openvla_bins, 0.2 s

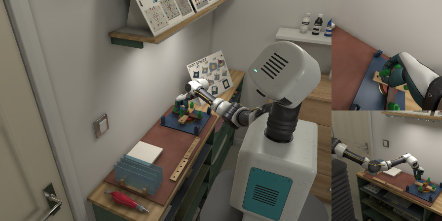R 96 7 1558, 1 84 54, -83 -29 47, 16, tips 16 31 125, 24 63 125, 6 62 126, -10 43 56, -22 42 51. Base. Camera 970, -1 -84 -54

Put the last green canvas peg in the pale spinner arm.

128 132 131 128 128 128 4 127 125 130 128 129 128 128 130 129 128 128 128 128 128 128 128 128 128
